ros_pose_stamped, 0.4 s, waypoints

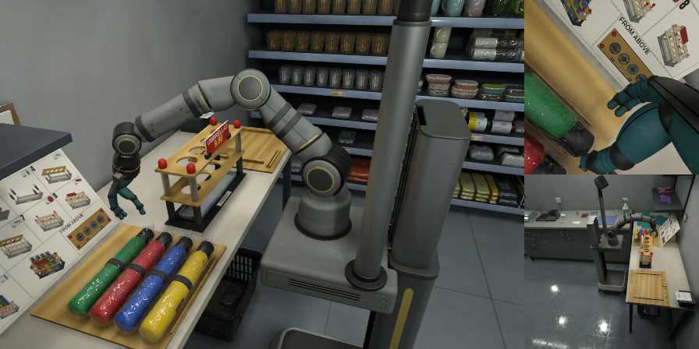R 548 140 969, -37 0 -93, 93 2 -37, 60, tips 13 3 105, 18 76 105, 3 75 105. Base. Camera -23 746 1524, 27 -82 -51, -95 -31 -2
pose: {position: {x: 0.5478, y: 0.1400, z: 0.9686}, orientation: {x: -0.689, y: -0.700, z: 0.131, w: 0.134}}
gripper: {position: 0.0597}
thumb: {thumb_x: 0.0126, thumb_y: 0.0033, thumb_z: 0.1045}
index: {index_x: 0.0175, index_y: 0.0758, index_z: 0.1052}
middle: {middle_x: 0.0034, middle_y: 0.0755, middle_z: 0.1051}
base: {forward: 0.0000, left: 0.0000, turn_left: 0.000}

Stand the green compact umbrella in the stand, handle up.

pose: {position: {x: 0.5510, y: 0.1379, z: 0.9367}, orientation: {x: -0.697, y: -0.693, z: 0.130, w: 0.132}}
gripper: {position: 0.0599}
thumb: {thumb_x: 0.0126, thumb_y: 0.0032, thumb_z: 0.1045}
index: {index_x: 0.0175, index_y: 0.0759, index_z: 0.1052}
middle: {middle_x: 0.0034, middle_y: 0.0757, middle_z: 0.1051}
base: {forward: 0.0000, left: 0.0004, turn_left: 0.000}
